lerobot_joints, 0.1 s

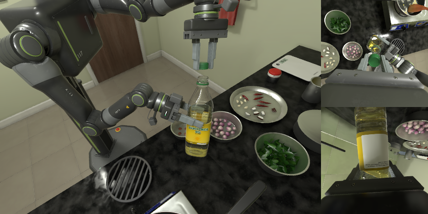R joints 16 2 112 -13 -57 -11, 642 -253 216, 94 -14 -31, 1 92 -39, 74. L joints 94 -13 25 36 -96 159, 644 -178 370, 0 -41 -91, -87 -45 20, 35. Torso joints 775. Camera 643 -629 664, -22 66 -72, 97 20 -12
{"right_j1.pos": 16.1, "right_j2.pos": 2.2, "right_j3.pos": 111.7, "right_j4.pos": -12.7, "right_j5.pos": -56.5, "right_j6.pos": -10.8, "right_grip.pos": 67, "left_j1.pos": 94.5, "left_j2.pos": -13.4, "left_j3.pos": 25.1, "left_j4.pos": 35.5, "left_j5.pos": -96.3, "left_j6.pos": 159.2, "left_grip.pos": 32, "t1.pos": 774.9}

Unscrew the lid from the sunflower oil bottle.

{"right_j1.pos": 16.3, "right_j2.pos": 7.7, "right_j3.pos": 112.2, "right_j4.pos": -8.7, "right_j5.pos": -57.3, "right_j6.pos": -3.0, "right_grip.pos": 59, "left_j1.pos": 94.5, "left_j2.pos": -13.2, "left_j3.pos": 25.4, "left_j4.pos": 35.7, "left_j5.pos": -96.6, "left_j6.pos": 159.2, "left_grip.pos": 25, "t1.pos": 775.2}
